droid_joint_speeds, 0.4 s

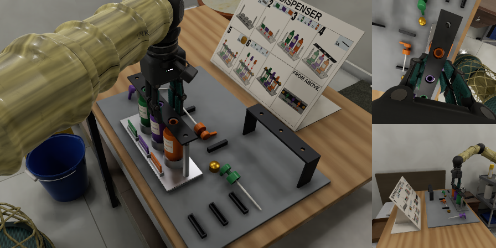R joints 126 37 61 104 -64 -78 -46, 719 -132 167, 0 0 -100, -97 -23 0, 40. Torso joints 515. Camera 592 -685 653, 22 69 -69, 95 -30 0

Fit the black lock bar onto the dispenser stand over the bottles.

[-0.01, 0.00, -0.01, 0.01, -0.01, 0.02, 0.00, 0.73, 0.000]
